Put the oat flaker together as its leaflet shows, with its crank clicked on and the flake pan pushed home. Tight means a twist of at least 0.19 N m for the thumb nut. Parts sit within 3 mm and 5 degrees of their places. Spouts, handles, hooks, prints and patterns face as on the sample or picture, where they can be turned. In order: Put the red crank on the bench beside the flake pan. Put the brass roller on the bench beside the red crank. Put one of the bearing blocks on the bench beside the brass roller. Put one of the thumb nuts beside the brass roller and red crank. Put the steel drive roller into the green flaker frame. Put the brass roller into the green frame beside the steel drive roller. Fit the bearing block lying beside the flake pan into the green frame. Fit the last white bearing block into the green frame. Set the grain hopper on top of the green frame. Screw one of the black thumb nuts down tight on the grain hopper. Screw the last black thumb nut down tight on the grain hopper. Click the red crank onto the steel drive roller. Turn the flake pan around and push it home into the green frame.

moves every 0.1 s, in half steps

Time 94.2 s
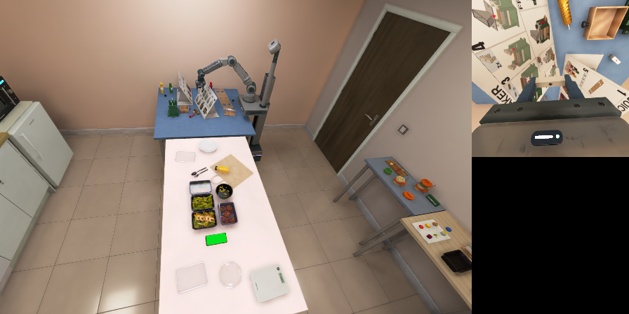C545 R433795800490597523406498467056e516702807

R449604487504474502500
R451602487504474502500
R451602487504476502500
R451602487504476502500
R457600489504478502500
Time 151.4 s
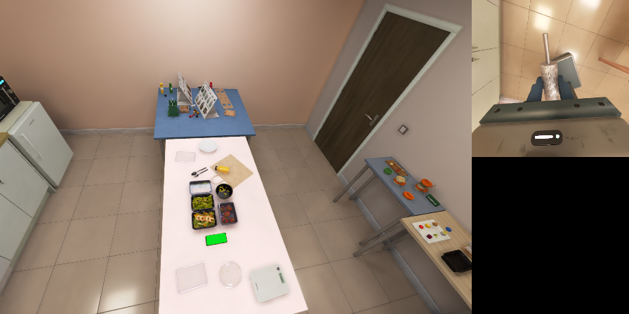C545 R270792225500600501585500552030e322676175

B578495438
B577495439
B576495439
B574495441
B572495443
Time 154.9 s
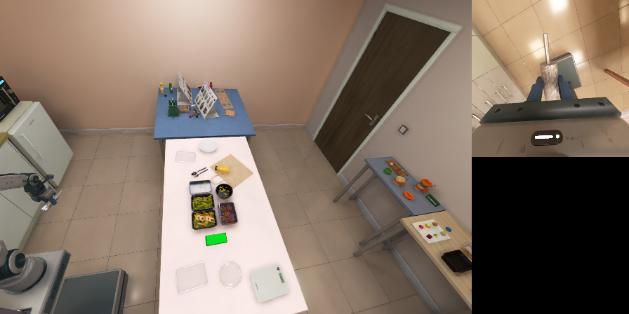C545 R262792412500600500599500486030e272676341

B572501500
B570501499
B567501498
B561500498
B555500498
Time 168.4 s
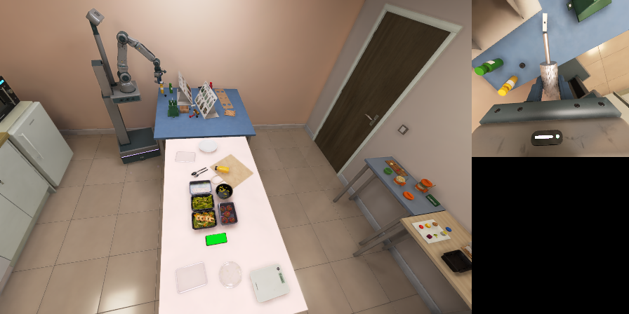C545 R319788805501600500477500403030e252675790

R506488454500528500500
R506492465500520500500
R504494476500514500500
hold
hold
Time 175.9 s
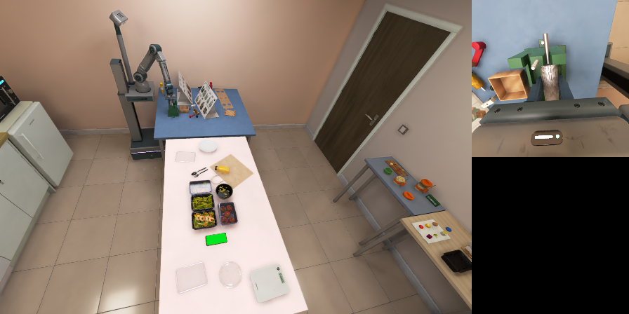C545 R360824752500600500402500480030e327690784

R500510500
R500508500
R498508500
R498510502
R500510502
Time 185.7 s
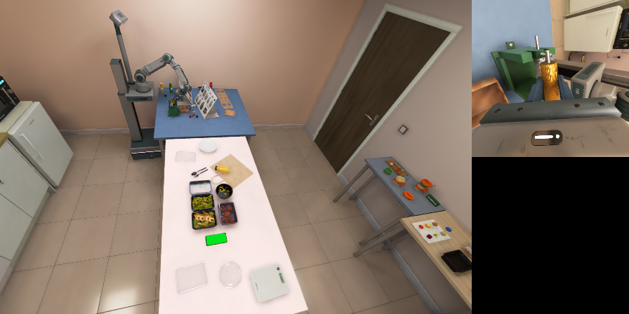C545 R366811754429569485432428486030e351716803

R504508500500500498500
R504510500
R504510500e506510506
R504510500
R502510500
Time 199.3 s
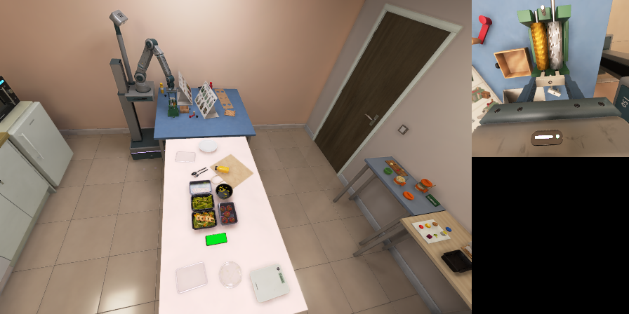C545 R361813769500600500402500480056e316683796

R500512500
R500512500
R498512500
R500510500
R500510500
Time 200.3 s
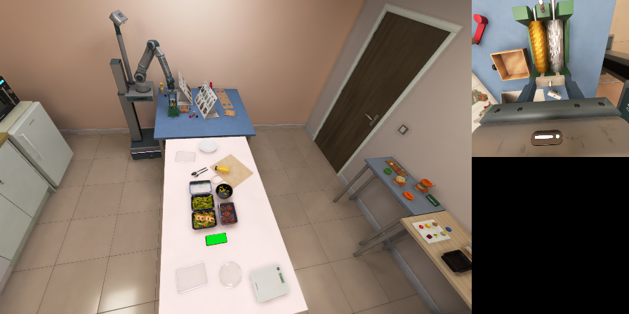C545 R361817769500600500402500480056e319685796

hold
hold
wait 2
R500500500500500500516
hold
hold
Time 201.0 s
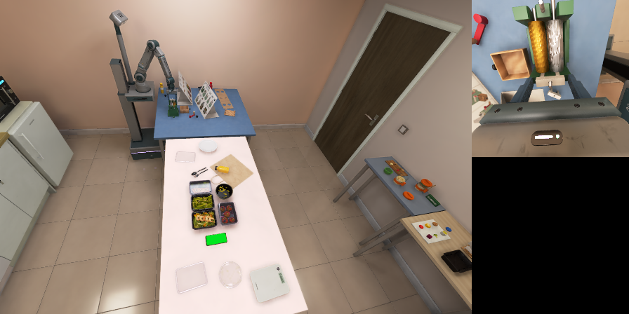C545 R361817769500600500402500480072e319685796

hold
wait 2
R500484502
R498468504498502500500
R495468520500510498500
R489486540500518500503
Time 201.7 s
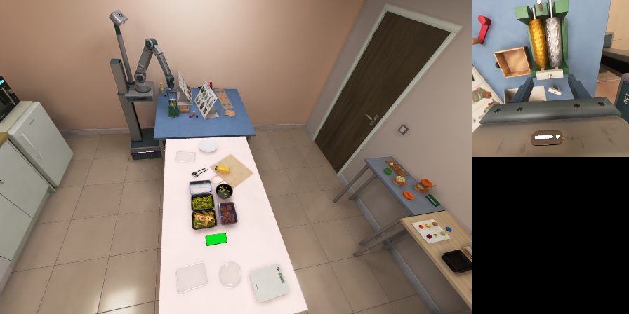C545 R360812770501600500402501482072e315683797

R484514561500528500500
R480536575500536500500
R477548581500538500500
R477550583500538500503
R479554581500538500500
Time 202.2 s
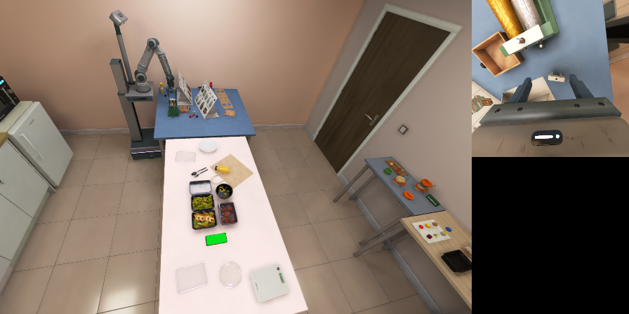C545 R355820789500600500401500512078e316684807

R480556577500536500500
R484566559500528500500
R489570538500518500500
R495560518
R498542506502504500500
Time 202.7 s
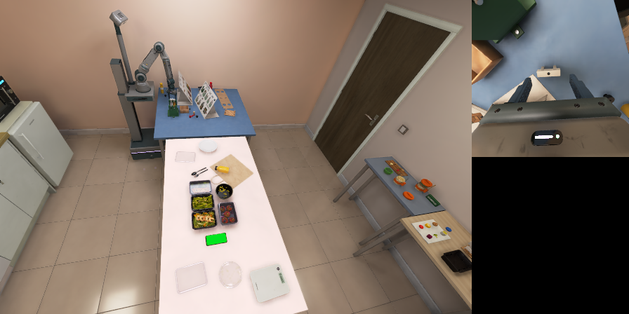C545 R352838802500600499406500533078e328693813

R500522502
hold
hold
hold
R500500498
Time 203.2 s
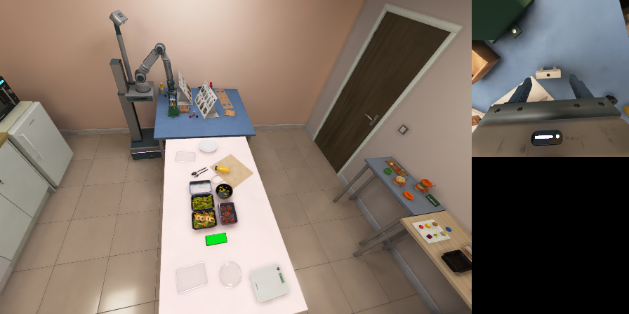C545 R352839803500600500406500534078e331695810

hold
hold
hold
R502508498
R504518496498502500500
R504526494
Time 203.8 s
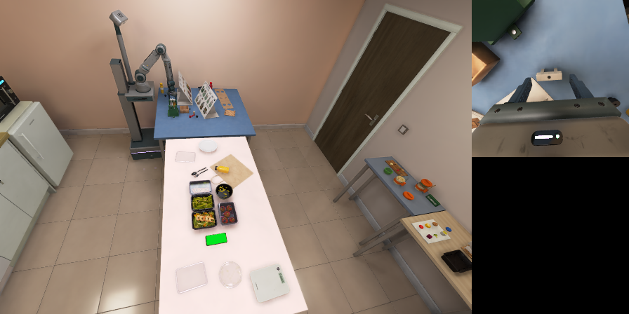C545 R352841802500600500406500535078e333697809

R504526496
R502524498
R500520500
R498512500
R500504500
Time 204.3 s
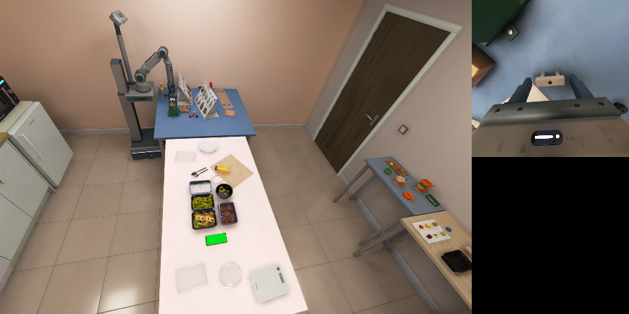C545 R352847801500600499406500535078e339701805

hold
R500500500500500500460
R500500500500500500460
R500500500500500500460
R500500500500500500490
R500500500500500500490
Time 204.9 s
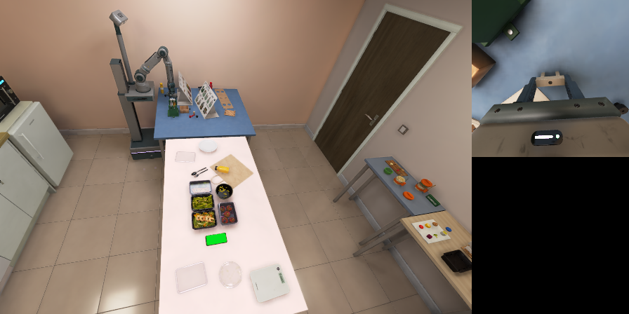C545 R352847801500600499406500535056e339701805

R500500500500500500490
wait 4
R500482500
R500464498
R496442494500498500500
R492430486500496500500
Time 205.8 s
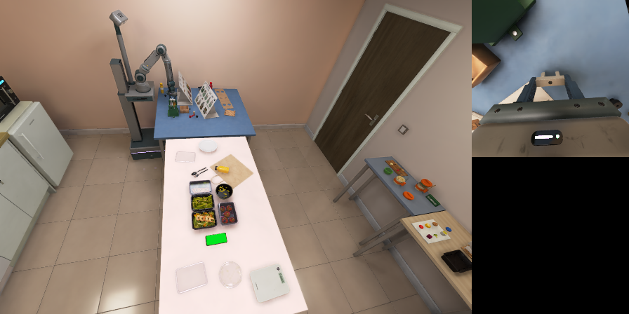C545 R352840801500600499406500534056e333696810

R485418472500492500500
R477412461500490502500
R470410451500486502500
R468410445500484500500
R472412439500484500500
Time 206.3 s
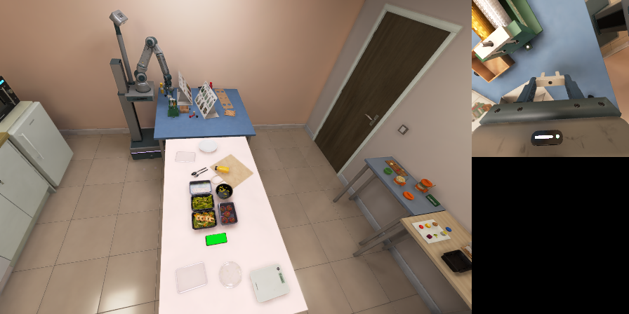C545 R347820792500600500403500526056e309681808

R480416435500484502500
R498424426500480502500
R515434417498480502500
R535450411498480500500
R551464408498480500500
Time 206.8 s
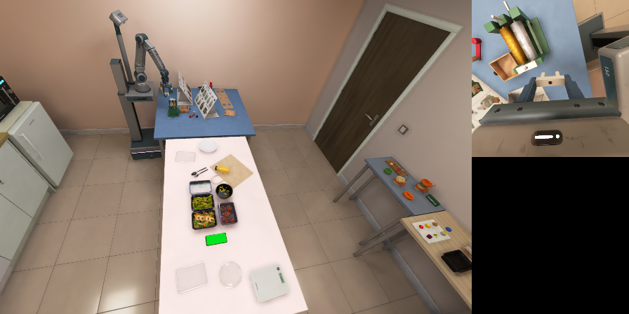C545 R346800773500600500401500510056e294675797

R561474408500480500500
R563480410500482500500
R563490408500478500500
R559502412498474500500
R550524426498476500500
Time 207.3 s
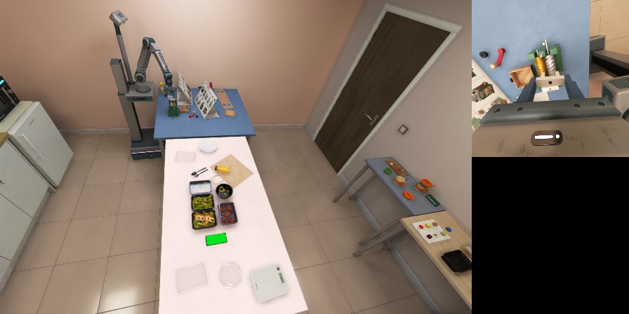C545 R361795750499600500400499491056e312681794

R534542447500480498500
R517544471500488498500
R506536490
R500520500
R500508500
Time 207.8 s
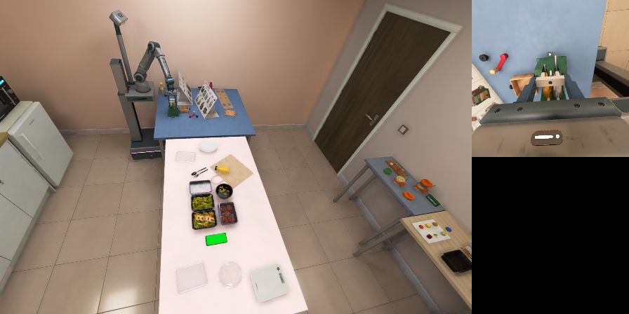C545 R367804741500600500402500479056e323687790

hold
R500500500
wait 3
R500502500
R498506502
R498510502
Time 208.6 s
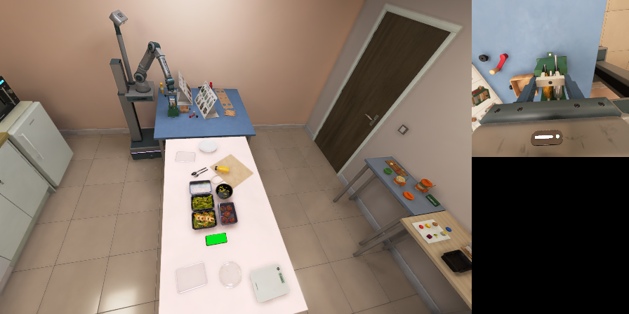C545 R367805741500600500402500479056e323687789

R498512500
R498512500
R498512500
R498510502
R500510500
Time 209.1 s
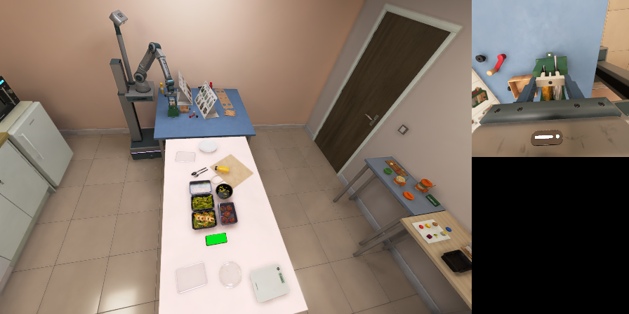C545 R367808741500600500402500480056e325688789

R500512500
R500512500
R500512500
R500510500
R500510500
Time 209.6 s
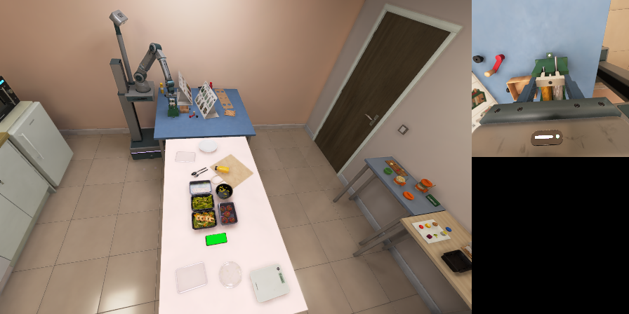C545 R367811741500600500402500480056e327690788

R500512500
R500512500
R500512500
R500510500
R500510500
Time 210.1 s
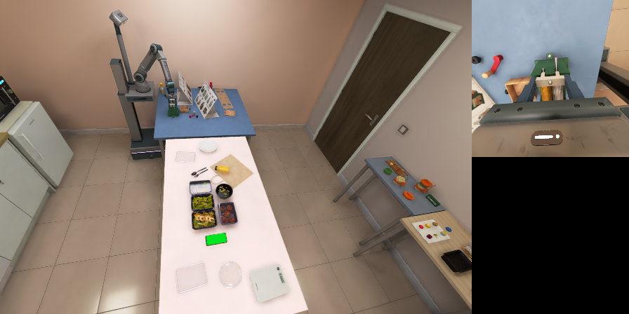C545 R367814741500600500402500480056e328691787

R500512500
R500512500
R500510500
R500510500
R500500500
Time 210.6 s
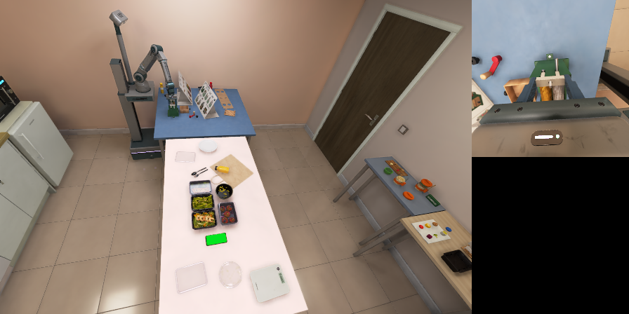C545 R367816741501600500402501480056e330692786

hold
hold
hold
hold
hold
R500500500500500500516
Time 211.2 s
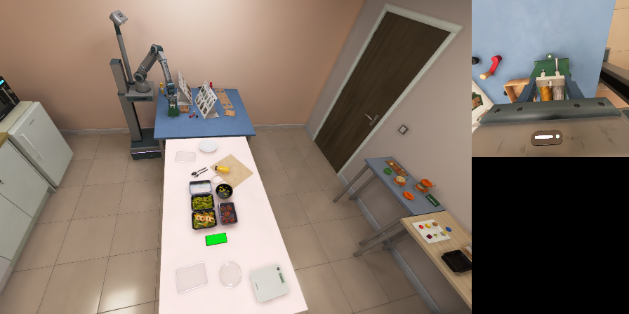C545 R367816741500600500402500480056e330692787

hold
hold
hold
R500482500
R502466504500498498500
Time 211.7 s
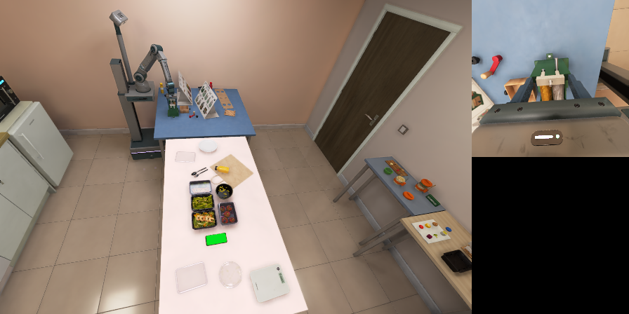C545 R367814741500600500402500479072e329691787

R511458524502492498500
R524464549502486498500
R538476573502478498500
R549492590502472498500
R551500600502468496500
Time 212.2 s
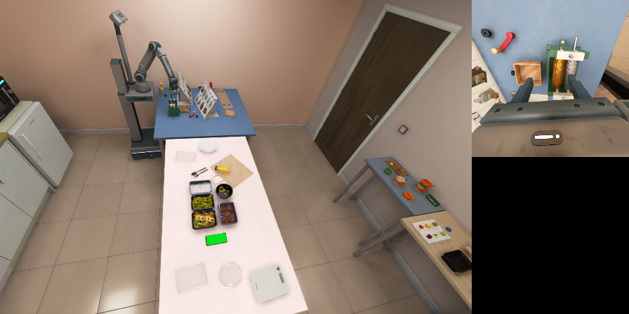C545 R374808755502600501406503465072e324688793

R553502602500466496500
R551502600500468496500
R553502600500468496500
R553502600502468496500
R553500600502468494500
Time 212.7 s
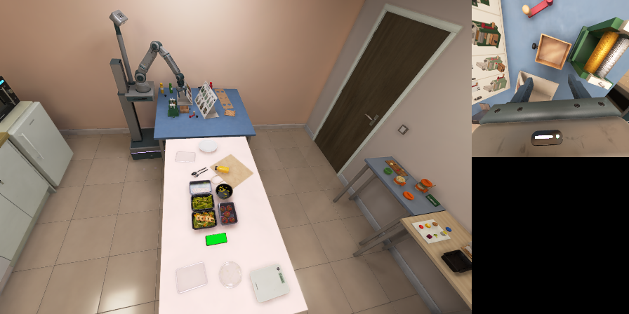C545 R389808784505600503422506438072e325689803

R551500600502468494500
R553502600500468494500
R553502600500468496500
R553502602500468496500
R549502602500466494500
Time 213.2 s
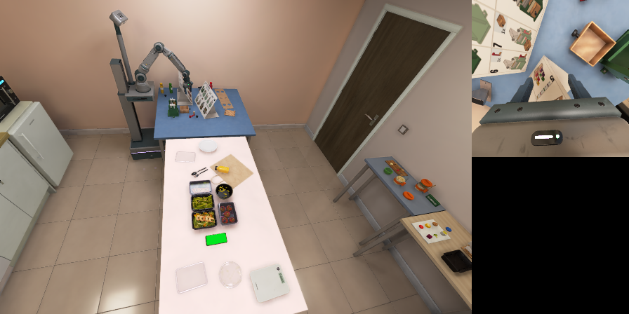C545 R402809810508600505443509418072e329693812

R543504603500466494497
R537504605500466494500
R533506607498464492497
R528508611498462492500
R522510611498462492497
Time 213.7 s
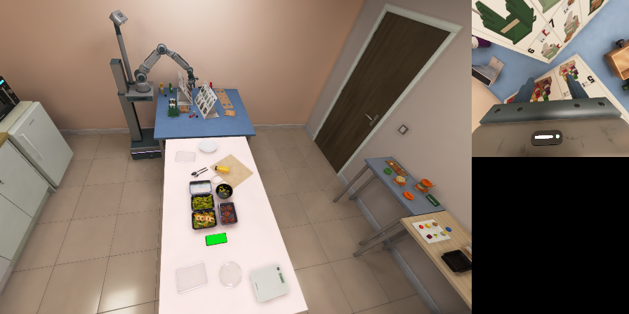C545 R410810834512599506469510405066e332700822

R518512609498464494500
R515512608498464492500
R515514608498462492500
R518514609498462492497
R524516609496462492500
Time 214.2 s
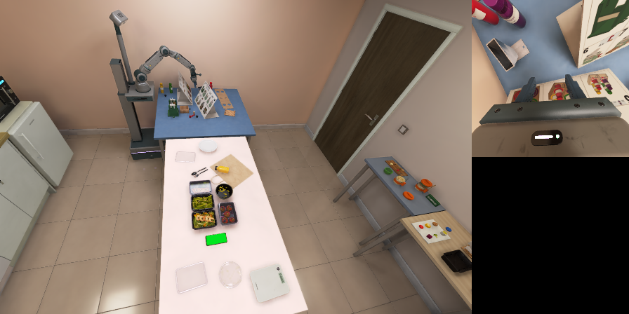C545 R415814865516598509506508400060e335708832

R526516609496462492500
R530518609496462492500
R531520607496464492500
R533524605496464492500
R533530599498466492500
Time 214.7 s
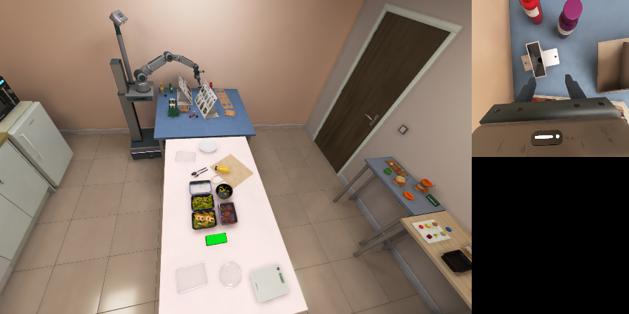C545 R422819893519598510538502408060e340725844

R529546577498474494500
R520558553498484494500
R513554528500492496500
R508538510
R506520500
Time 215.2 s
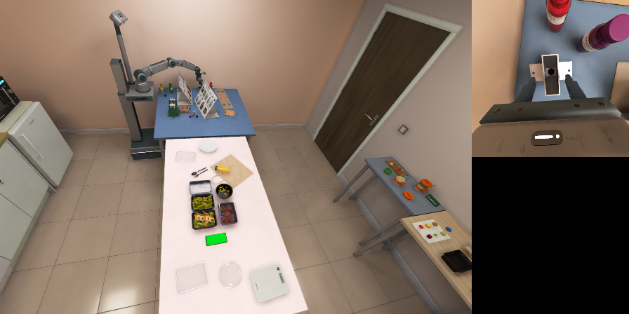C545 R426830903521597511548500412060e345744850

hold
R500500500500500500500
hold
hold
hold
R498510498500502500500
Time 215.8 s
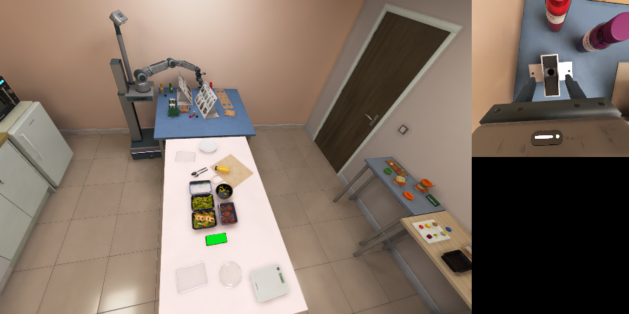C545 R426831903521597511548500412060e345745850

R498522498
R498534498500502500500
R502536500500502500500
R504536500
R506532502
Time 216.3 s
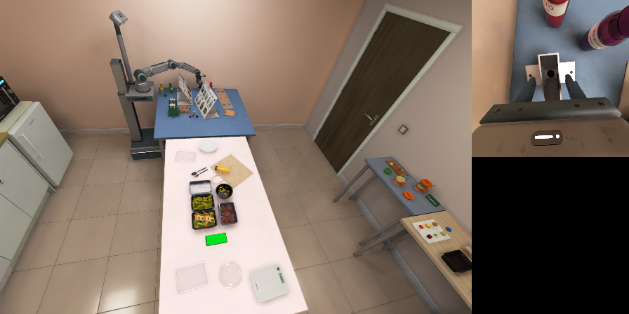C545 R427840902521597511546500411060e346750850

R506530502
R506522504
R502514502
hold
hold
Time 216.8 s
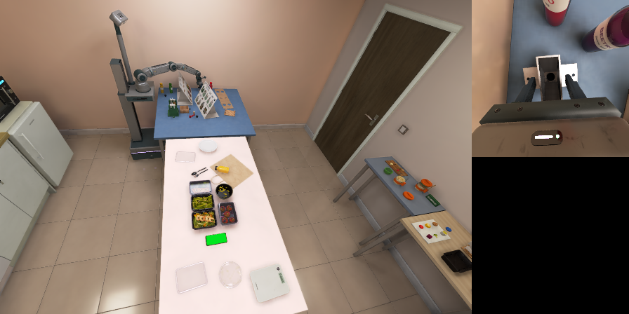C545 R427844903521597511546500411060e347755850

R500500500500500500460
R500500500500500500460
R500500500500500500460
R500500500500500500490
R500500500500500500490
R500500498500500498490
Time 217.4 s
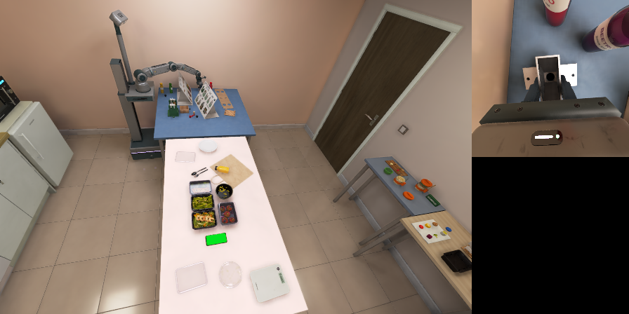C545 R427844903521597511546500411037e347755850

hold
hold
R500500500
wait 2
R500482500
R500462498
